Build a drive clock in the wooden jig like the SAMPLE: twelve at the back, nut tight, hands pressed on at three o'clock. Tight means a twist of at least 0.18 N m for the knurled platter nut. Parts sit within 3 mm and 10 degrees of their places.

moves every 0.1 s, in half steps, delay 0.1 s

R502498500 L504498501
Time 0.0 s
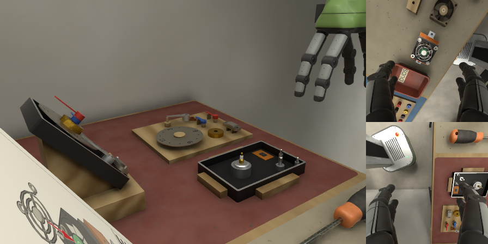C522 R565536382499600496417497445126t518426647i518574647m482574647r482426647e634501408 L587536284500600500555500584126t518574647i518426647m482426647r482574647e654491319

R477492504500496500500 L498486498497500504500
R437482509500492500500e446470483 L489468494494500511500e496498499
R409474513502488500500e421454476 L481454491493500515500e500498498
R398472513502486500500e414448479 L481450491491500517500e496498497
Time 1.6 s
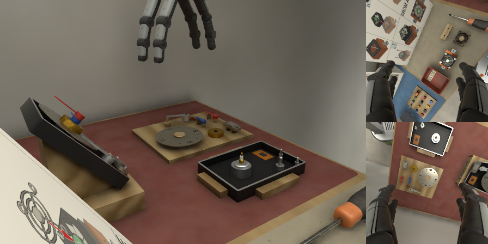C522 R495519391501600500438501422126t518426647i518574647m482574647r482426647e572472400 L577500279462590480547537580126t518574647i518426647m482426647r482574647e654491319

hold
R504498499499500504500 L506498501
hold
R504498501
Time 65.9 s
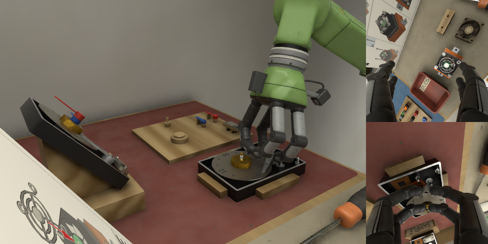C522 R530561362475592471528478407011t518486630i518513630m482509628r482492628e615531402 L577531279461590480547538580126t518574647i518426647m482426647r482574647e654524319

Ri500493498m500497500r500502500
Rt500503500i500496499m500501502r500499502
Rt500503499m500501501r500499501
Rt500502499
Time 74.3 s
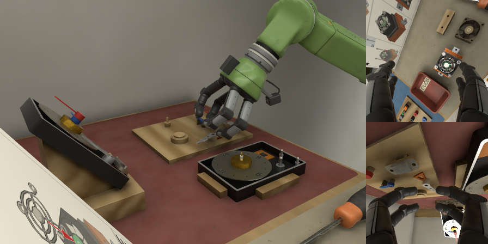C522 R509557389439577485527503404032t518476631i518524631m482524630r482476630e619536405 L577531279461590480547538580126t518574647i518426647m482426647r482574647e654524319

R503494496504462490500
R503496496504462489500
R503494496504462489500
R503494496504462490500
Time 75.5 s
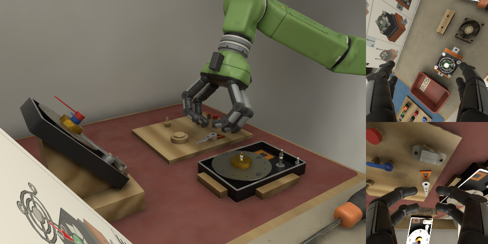C522 R510557387467587462576501435032t518476631i518524631m482524630r482476630e603530407 L577531279461590480547538580126t518574647i518426647m482426647r482574647e654524319

hold
hold
R502508500t500506500i500494499m500495500r500505500
R500516500500502500500
R500518502
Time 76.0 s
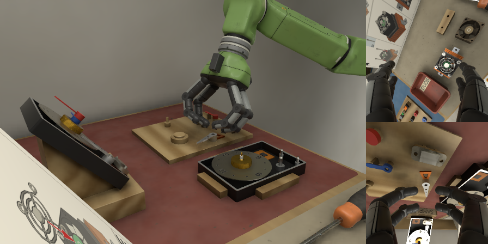C522 R510559387467587462576500435027t518479631i518521631m482522630r482478630e603530407 L577531279461590480547538580126t518574647i518426647m482426647r482574647e654524319

R502512500t500502500i500495500m500495500r500505500
R504508501t500502500i500495500m500495500r500505500
Rt500502500i500495500m500495500r500505500
R502500500t500503500i500495500m500495500r500505500
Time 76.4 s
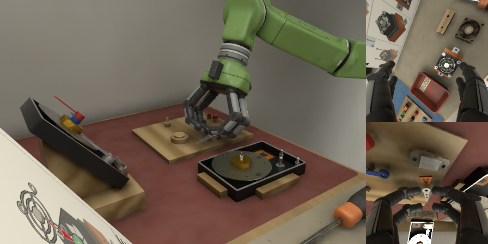C522 R510561387467587463576500435017t518483631i518515631m482516630r482484630e604531407 L577531279461590480547538580126t518574647i518426647m482426647r482574647e654524319

Rt500504500i500495500m500495500r500505500
Rt500504500m500495500r500505500
Rt500499500i500499500m500499500r500501500
Rt500501498i500496497m500498498r500502498
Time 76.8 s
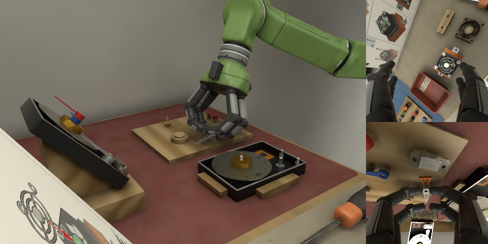C522 R510561387467587463576500434010t518486631i518512631m482511630r482489630e604531407 L577531279461590480547538580126t518574647i518426647m482426647r482574647e654524319

Rt500504496i500492495m500495496r500505496
Rt500506496i500490494m500492495r500508495
hold
R504494501t500506498i500492497m500498500r500502500
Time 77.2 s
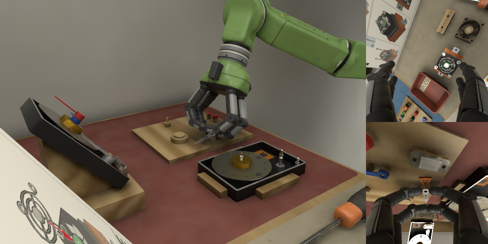C522 R510562387467587463576500434010t518485630i518511630m482506627r482494627e604531407 L577531279461590480547538580126t518574647i518426647m482426647r482574647e654524319

R504488501t500504499i500494498m500500501r500500501
R502482500
R502478500t500504498
R502476500
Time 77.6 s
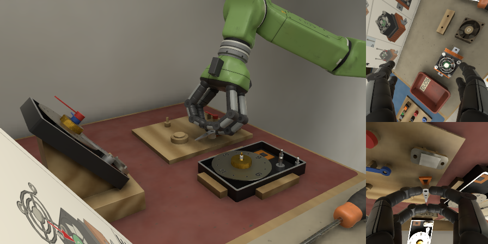C522 R510559387467587463576501434010t518485631i518511631m482507628r482493628e604531407 L577531279461590480547538580126t518574647i518426647m482426647r482574647e654524319

R504476501
R502482500
R502490500
hold
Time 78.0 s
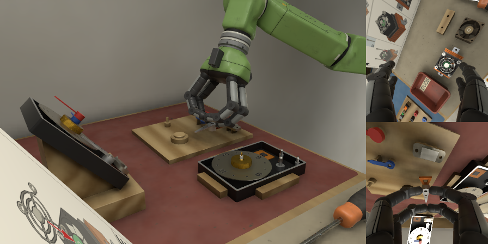C522 R510555387467587463575501434010t518485631i518511631m482507628r482493628e603529407 L577531279461590480547538580126t518574647i518426647m482426647r482574647e654524319

hold
hold
R519474483498506500500
R537454464498512498500
R554460444500516498500
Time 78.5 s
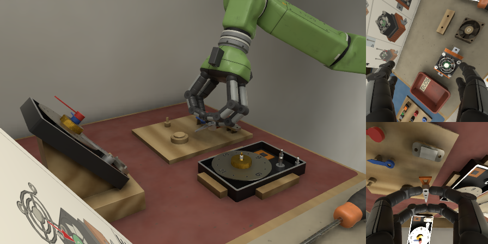C522 R511554386467586463575500433010t518485631i518511631m482507628r482493628e603529407 L577531279461590480547538580126t518574647i518426647m482426647r482574647e654524319

R562484434500518498500t500505497i500492495m500498499r500502499
R567498430498520500500i500491495m500497499r500503499
R567500430498522500500t500506497i500490494m500496498r500504498
R565504430498522498500t500507496i500489493m500495497r500505497
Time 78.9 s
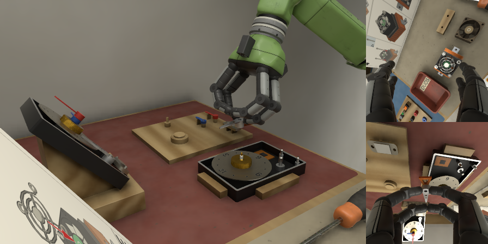C522 R522549373463587467565499424010t518485631i518511631m482507628r482493628e613531404 L577531279461590480547538580126t518574647i518426647m482426647r482574647e654524319

R560508435498522498500t500508496i500488493m500494497r500506497
R544518455t500508495i500487492
R526528476
R512524492498500500500t500507496i500489494m500496498r500504498
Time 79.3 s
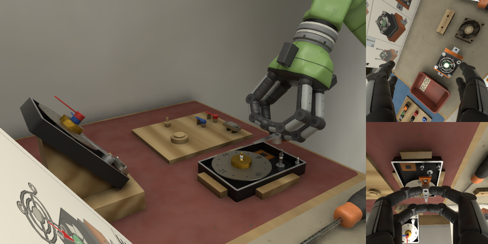C522 R534551361459587472554499416010t518485631i518511631m482506628r482494628e622534404 L577531279461590480547538580126t518574647i518426647m482426647r482574647e654524319

R504514499t500504497i500493496m500499499r500501499
R502506500t500504498i500494497m500501500r500499500
hold
R502500500
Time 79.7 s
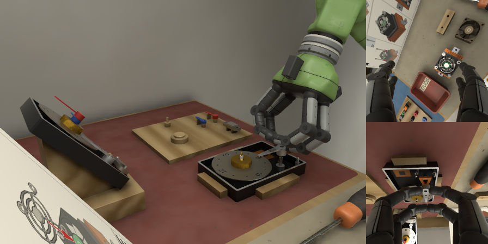C522 R535555359459587472553498416010t518485631i518511631m482507628r482493628e624535405 L577531279461590480547538580126t518574647i518426647m482426647r482574647e654524319

R502500500m500499500r500501500
hold
hold
hold
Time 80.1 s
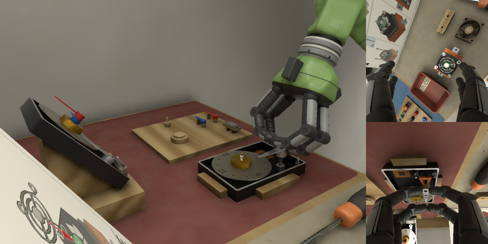C522 R535556359459587472554498416010t518485631i518511631m482507629r482493629e624535405 L577531279461590480547538580126t518574647i518426647m482426647r482574647e654524319

Rm500499499r500501499
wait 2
R504498501504502503500
R504500501506504503500
R504502501
R502504500
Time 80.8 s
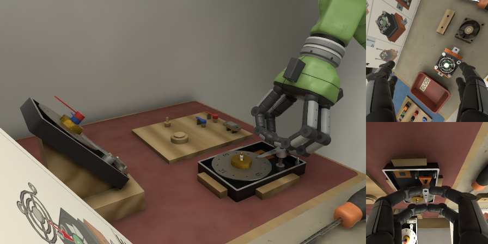C522 R535556359457587475552501415010t518485631i518511631m482507628r482493628e625535405 L577531279461590480547538580126t518574647i518426647m482426647r482574647e654524319

R502508500
R502512500
R502512500
R502512500
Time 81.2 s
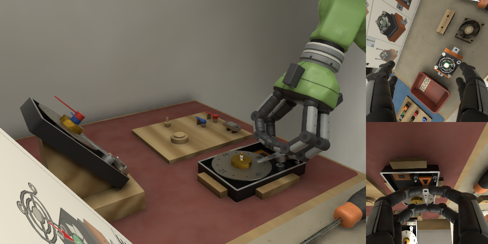C522 R535558359458587475552501415010t518485631i518511631m482507628r482493628e625535405 L577531279461590480547538580126t518574647i518426647m482426647r482574647e654524319

R504508501
R504506501
hold
R502500500
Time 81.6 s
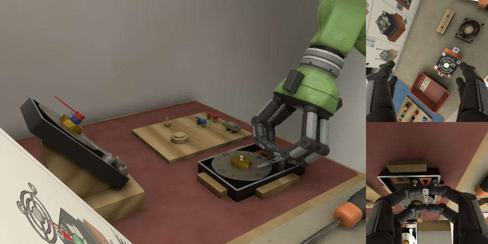C522 R535560359457587475552501415010t518485631i518511631m482507628r482493628e626536405 L577531279461590480547538580126t518574647i518426647m482426647r482574647e654524319

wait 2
Rt500502499i500497498
R502498500t500501500i500499500m500499500r500501500
R502496500t500499500i500501500m500501500r500499500
Rt500498500i500502500m500502500r500498500
Rt500497500i500503500m500503500r500497500
Rt500496500i500505500m500506501r500494501
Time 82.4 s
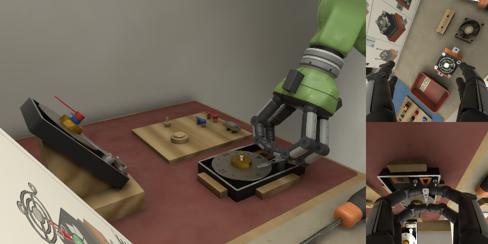C522 R535560359457587475552501415012t518484631i518512631m482508628r482492628e626536405 L577531279461590480547538580126t518574647i518426647m482426647r482574647e654524319

Ri500506499m500508501r500491501
Rt500499499m500508501r500492501
Ri500503500m500505501r500495501
Rm500503501r500497501
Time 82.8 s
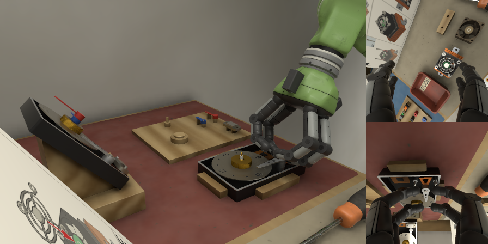C522 R535560359457587475552501415021t518481631i518517630m482515629r482484629e626536405 L577531279461590480547538580126t518574647i518426647m482426647r482574647e654524319

Rt500499500i500502500m500503501r500497501
R502492500t500494501i500507500m500508501r500492501
R502486500t500489501i500511500m500512500r500488500
R504480501m500510500r500490500
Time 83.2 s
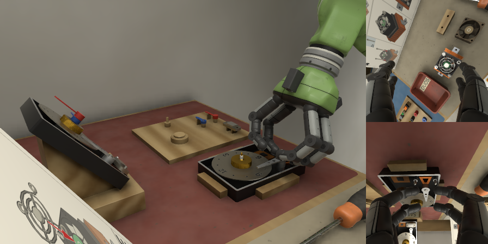C522 R535559359457587475552501415029t518478631i518522631m482522631r482478631e626536405 L577531279461590480547538580126t518574647i518426647m482426647r482574647e654524319

R501474504
R494460525502500498500
R481448550t500500499
R473462574503500496500
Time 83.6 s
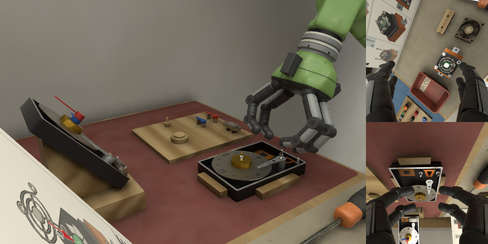C522 R533553363458587475552501415044t518470631i518530631m482530631r482470631e624534404 L577531279461590480547538580126t518574647i518426647m482426647r482574647e654524319

R466486590503500494500
R463498597503500494500
R463498597503498494500
R465502597503498494500
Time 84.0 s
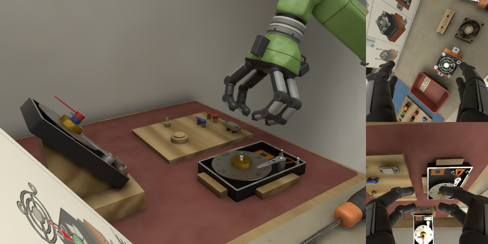C522 R526550381461589476553500415044t518470630i518530631m482530631r482470631e618532405 L577531279461590480547538580126t518574647i518426647m482426647r482574647e654524319

R466508590505500495500
R477522563
R490530535
R500528512
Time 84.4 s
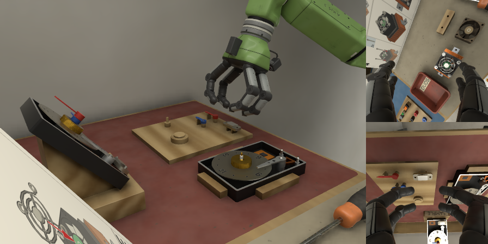C522 R520553397465591477553499415044t518470630i518530631m482530631r482470631e611530407 L577531279461590480547538580126t518574647i518426647m482426647r482574647e654524319

R502514502
R502506500
hold
hold
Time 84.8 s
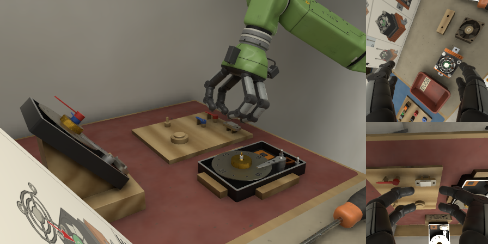C522 R520556398464591478553500415044t518470630i518530631m482530631r482470631e612531407 L577531279461590480547538580126t518574647i518426647m482426647r482574647e654524319

hold
R504508501
R506518501
R506518501
R504512501
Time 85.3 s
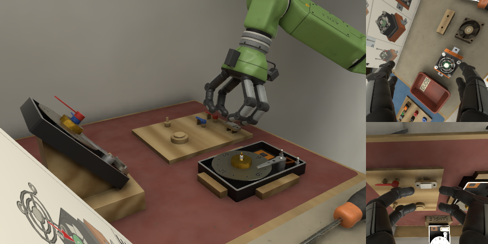C522 R520558398464591478553500415044t518470630i518530631m482530631r482470631e613532407 L577531279461590480547538580126t518574647i518426647m482426647r482574647e654524319

R502506500500502500500
R502502500
hold
hold
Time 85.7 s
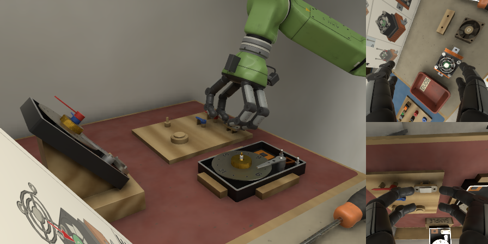C522 R520560398464591478552500415044t518470630i518530631m482530631r482470631e614533407 L577531279461590480547538580126t518574647i518426647m482426647r482574647e654524319

Rt500506500i500495500m500495500r500505500
R502500500
Ri500495500m500495500r500505500
Rt500498500i500499500m500499500r500501500
Rt500501499i500494498m500497499r500503499
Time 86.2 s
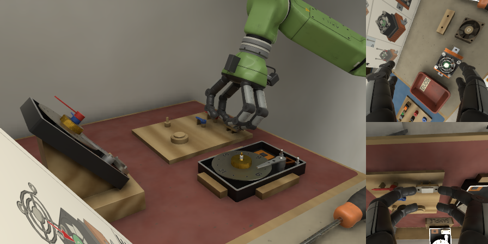C522 R520560398464591478552500415038t518474631i518527631m482525631r482474630e614533407 L577531279461590480547538580126t518574647i518426647m482426647r482574647e654524319

Rt500503497i500491496m500494497r500506497
Rt500503499i500495498m500496498r500504498
Ri500494498
R504494501t500504499i500493498m500499500r500501500
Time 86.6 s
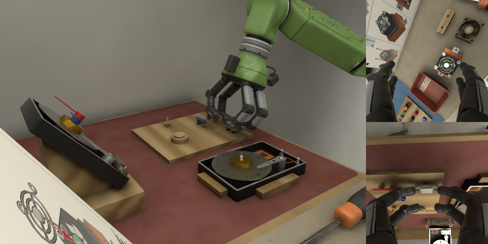C522 R520560398464591478552500415038t518473630i518526630m482521628r482479628e614533407 L577531279461590480547538580126t518574647i518426647m482426647r482574647e654524319

R504490501t500507498i500490497m500495499r500504499
R502482500t500509497i500489497m500494499r500506499
R502478500t500510496i500488496m500494498r500506498
R502474500i500487495m500496499r500505499
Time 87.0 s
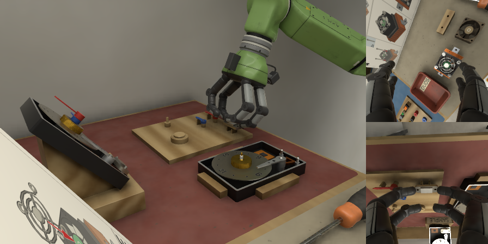C522 R520559398464591478552500415037t518473631i518526631m482517628r482482628e613532407 L577531279461590480547538580126t518574647i518426647m482426647r482574647e654524319

R504476501t500508497i500487495m500499500r500501500
R502482500t500507497i500489496m500502501r500498501
R502490500t500505498i500491497m500504502r500496502
Ri500493498m500505502r500495502
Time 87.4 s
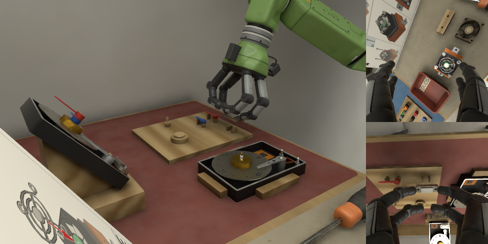C522 R520555398464591478552500415037t518474632i518527631m482515627r482485627e612531407 L577531279461590480547538580126t518574647i518426647m482426647r482574647e654524319

Rt500504498m500505502r500495502
Rt500503498i500494498
Rm500503501r500497501
R505494497i500495499
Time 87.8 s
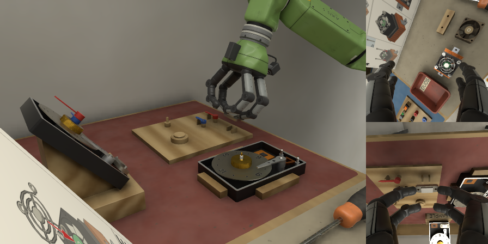C522 R520554398464591478552500415037t518474631i518527632m482520629r482480629e612531407 L577531279461590480547538580126t518574647i518426647m482426647r482574647e654524319

R517482474t500503499i500495498
R532472447t500504498i500493497m500498499r500502499
R543476426500500498500t500506498i500490496m500496498r500504498
R547488419t500507498i500489496m500494498r500506498
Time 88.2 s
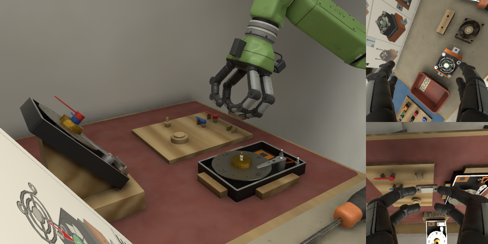C522 R523552393464591478552500415037t518474631i518527632m482521630r482479630e614530406 L577531279461590479547538580126t518574647i518426647m482426647r482574647e654524319

R547498415498500498500t500507497i500488495
R547500417498500498500t500507497m500498499r500502499
R547502417t500506497i500490496m500501500r500499500
R544506420498500498500t500505498i500492497m500503501r500497501
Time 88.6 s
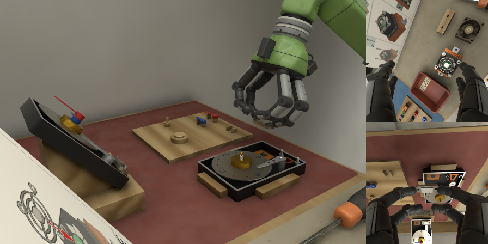C522 R532551375465591479552500414037t518474631i518527632m482516628r482484628e619531404 L577531279461590480547538580126t518574647i518426647m482426647r482574647e654524319

R532518443i500493498m500504502r500496502
R520528469t500504499i500494498m500504502
R510524488t500503498r500497501
R505512497t500503499i500495498m500502501
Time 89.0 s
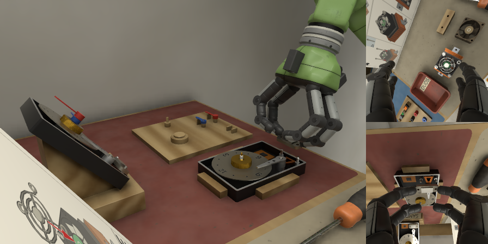C522 R538554363466592479552499414037t518474631i518527632m482519629r482481629e622533404 L577531279461590480547538580126t518574647i518426647m482426647r482574647e654524319

R502504502r500498501
R502502502i500494498r500499500
Rt500504498i500493497m500499499r500501499
R502500500t500505498i500492497m500497499r500503499
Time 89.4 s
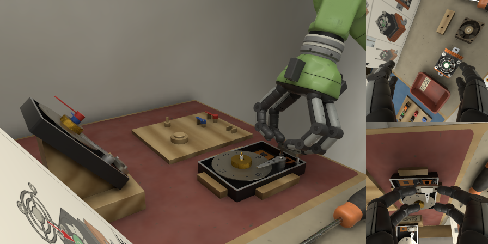C522 R539556363466591478552499414037t518474632i518527632m482521630r482479630e623534404 L577531279461590480547538580126t518574647i518426647m482426647r482574647e654524319

Rt500506497i500490496m500496498r500504499
Rt500507497i500489496m500496498r500504499
Rt500506497i500490496m500498499r500502499
Ri500491496
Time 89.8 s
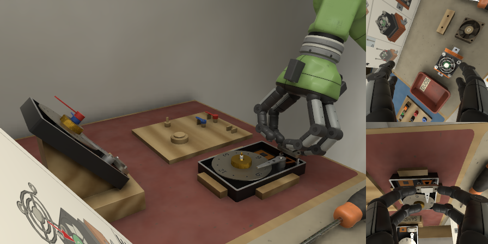C522 R538557363466591478552499414037t518474631i518527632m482518628r482482629e623534404 L577531279461590480547538580126t518574647i518426647m482426647r482574647e654524319

Rt500505498i500492497m500502501r500498501
Rt500504498i500493497m500503501r500497501
hold
Rt500503499i500494498m500503501r500497501
Ri500495498
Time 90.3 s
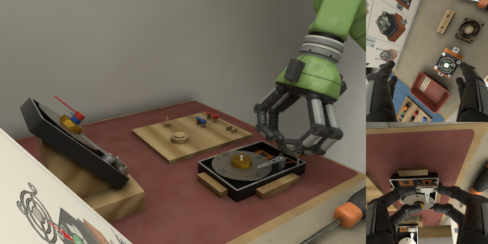C522 R538557363466591478552499414037t518474631i518526632m482519629r482480629e623534404 L577531279461590480547538580126t518574647i518426647m482426647r482574647e654524319

R504498501498498500500
R504500501t500504498i500494498m500499500r500501500
R502502500t500505497i500492497r500502499
R502504500m500497499r500503499
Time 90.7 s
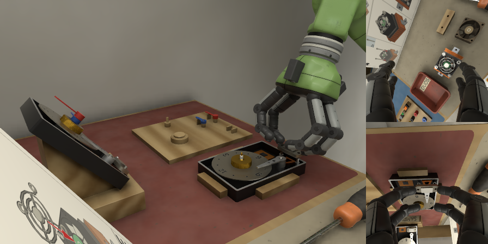C522 R539557363467591477553498415037t518474631i518526632m482520629r482479630e623534404 L577531279461590480547538580126t518574647i518426647m482426647r482574647e654524319

R502508500t500506498i500491496
R504510501498500500500i500490496r500502499
R504508501
R502506500500500500500i500491497
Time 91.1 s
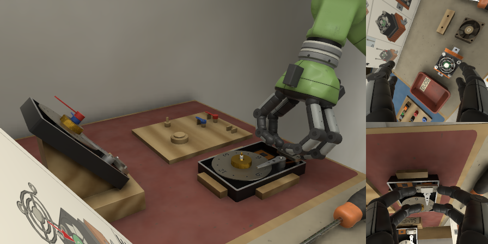C522 R539559363467591476553497415037t518474631i518526632m482518629r482482629e624535404 L577531279461590480547538580126t518574647i518426647m482426647r482574647e654524319

Rt500505498i500492497m500501500r500499501
Rt500504498i500493497m500502501r500498501
Ri500494498r500497501
Rm500502501r500497501
Rt500503499i500495498m500502501
Rm500501500
